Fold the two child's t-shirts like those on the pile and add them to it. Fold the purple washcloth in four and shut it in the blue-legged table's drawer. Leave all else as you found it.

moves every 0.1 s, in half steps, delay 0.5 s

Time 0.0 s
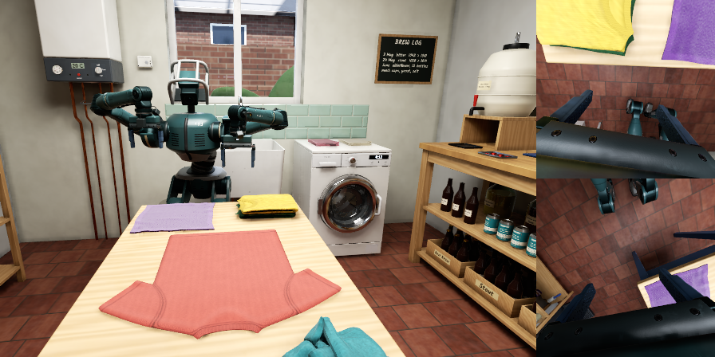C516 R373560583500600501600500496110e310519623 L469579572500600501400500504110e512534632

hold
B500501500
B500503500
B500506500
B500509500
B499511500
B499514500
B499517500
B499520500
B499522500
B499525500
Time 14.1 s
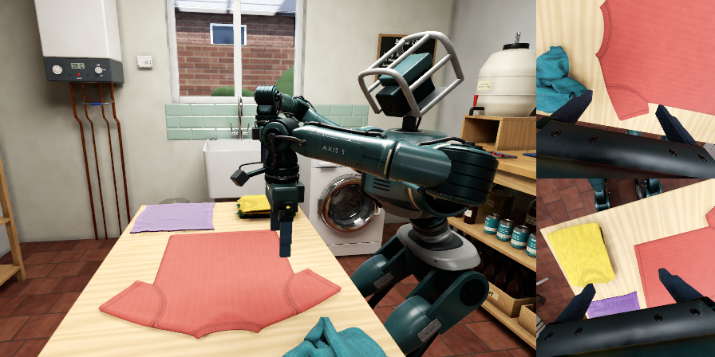C516 R496560490501600500514500401110e522519557 L502579393501600500487500599110e567534360

B517519500
B514515500
B510511501
B505507501
hold
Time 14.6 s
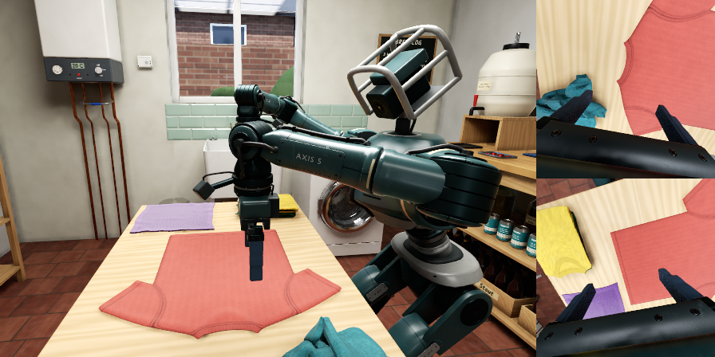C516 R484560472501600500514500401110e511519540 L490579375501600500487500599110e556534342

hold
hold
hold
hold
R510506506499500503496 L515500514500500500496
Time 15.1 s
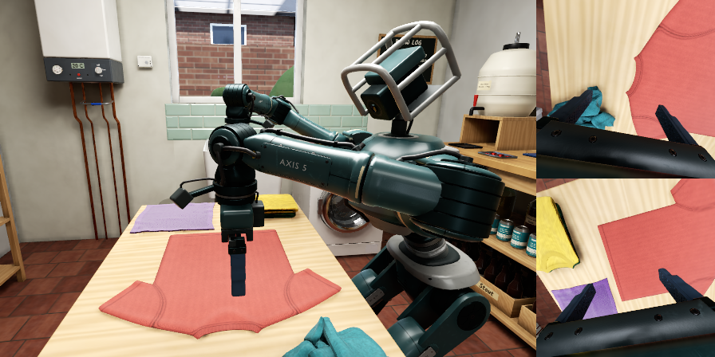C516 R479560465501600500514500401110e507519534 L486579368501600500486500599110e553534337

R520514511499500503490 L531500530501500497491
R528520516499500505500 L542500540
R531524517499500505493 L546502547501500497494
R534526519500500507500 L553506552501500495500
R535530521500500507492 L557508555501498495492
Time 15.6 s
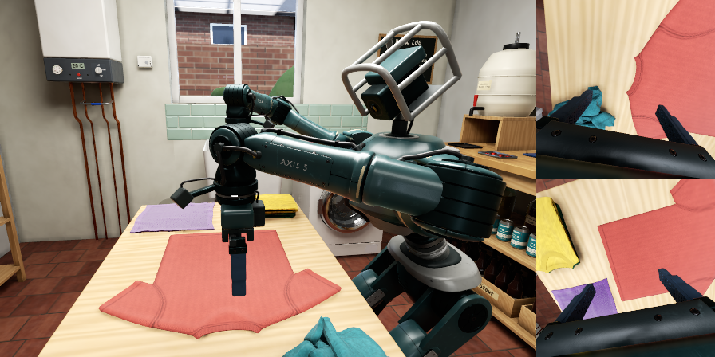C516 R480561466500600500514500401106e507519535 L487579369501600500486500599108e553534336

R538534522500498507500 L561510557501498495500e508494498
R540536521498498508490 L562510559501500495492e502490503
R540540521498500508500 L563514561500500493500
R537542520499500510489 L562518559500500493491
R534544519499498510500e511508526 L559520554501500495500
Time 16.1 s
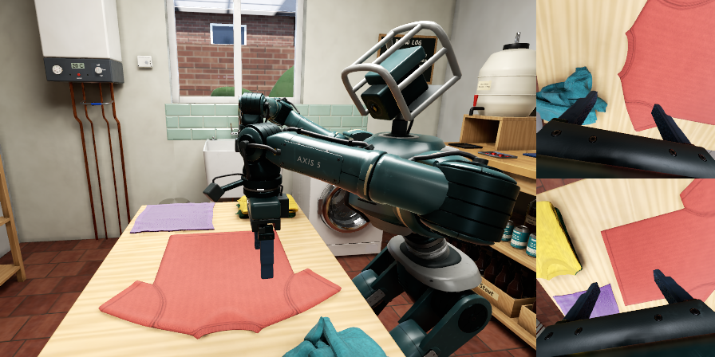C516 R488567470494600499514500401085e509520544 L500580382504600501486500599087e556535335

R531544517499498510489e509508523 L556522549503500494491
R527546514499500510500e506510518 L551526544502500492500
R520548511499500510489e503512512 L547528537502500492491
R514548508499500510500 L540528530500498493500
R509544504498498508500 L535528524501498495492
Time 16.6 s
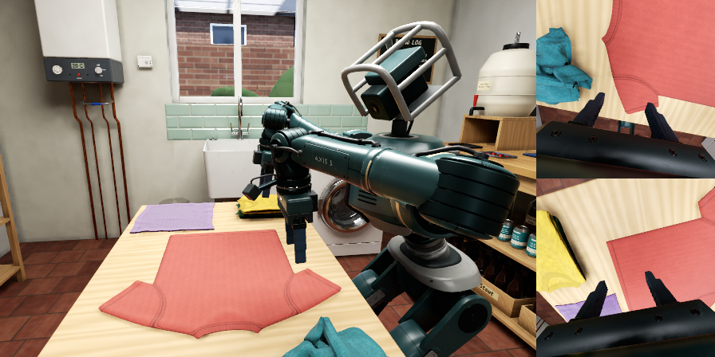C516 R498578476485599498515500401065e512523553 L516584398509600501486500599070e555533336

R504544502499498505500 L531528517501500495500
R501542502 L525530511501500495500
R500540500 L519532505
R502538499 L515536503
R502534499 L513538502
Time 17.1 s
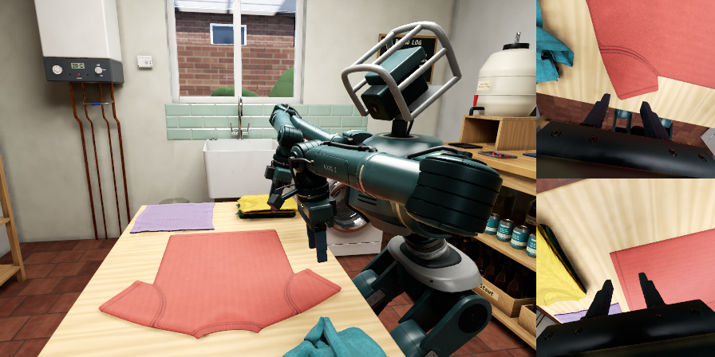C516 R503591479475597496515500401045e513527556 L528591407515599502485500599045e551533338

R500530500 L510538501e496508500
R500526500 L507532500
R500522500 L505528501
L503516501
L500504500
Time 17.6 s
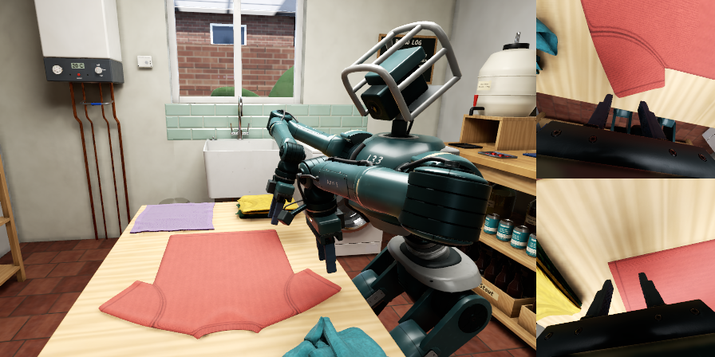C516 R503601479474597496516500401045e510532555 L533600409517599503485500599045e550537338

R500500500
R500500500
L500502500
R500506500 L498508501
R500514500 L498514501
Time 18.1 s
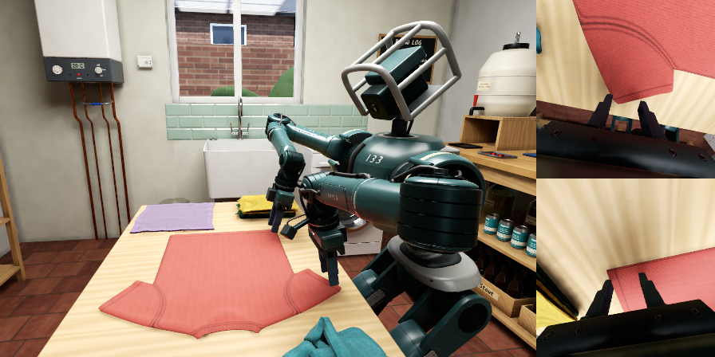C516 R503606479474597496516500401045e508534554 L534606409517598503485500599045e549539338

R502520499e495502491 L497520502
R503522498 L497522502
R501520497 L498522501
R502516499 L498518501
R500512500
L497506499
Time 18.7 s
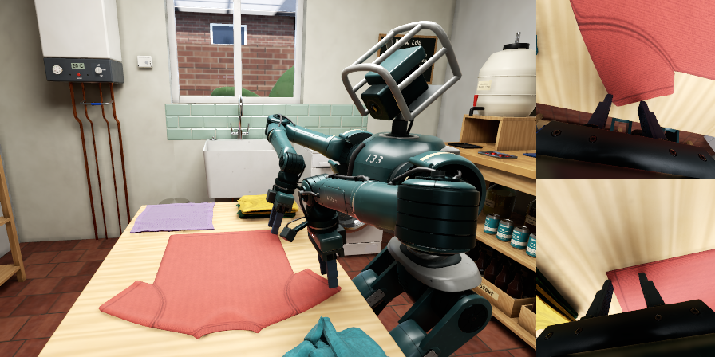C516 R503608479475597496516500401045e508535554 L534608409517599503485500599045e548539338

hold
hold
R500510500499500498490 L498506501500500500490
R500508500499500498490 L498506501500500500490
R500506500499500498490 L497504499500500500490
R500506500499500498490 L499504498500500500490
